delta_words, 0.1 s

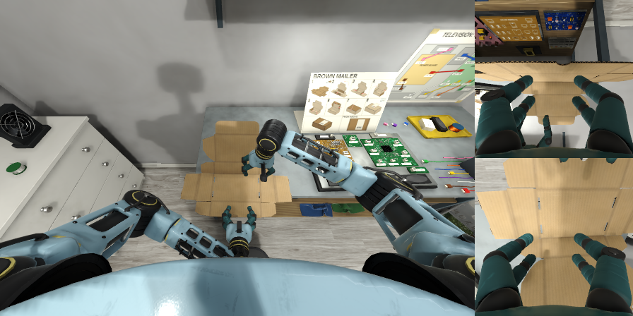R 72 540 303, -9 99 8, -100 -10 2, 59, tips 19 -38 131, 19 38 131, -19 38 131, -19 -38 131. L 6 622 162, 2 56 83, -100 -1 2, 60, tips 19 37 131, 19 -39 131, -19 -39 131, -19 38 131. Base. Head 0 56. Camera 669, 0 83 56, 100 0 0

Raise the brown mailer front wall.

R left 29 down 34 away 4 tipnear 1 tipright 3t500500500i500501499m500500500r500500500 L right 2 down 21 near 30 tipaway 1 open 1t500502500i500500500m500499500r500501500 B500500500 E499500
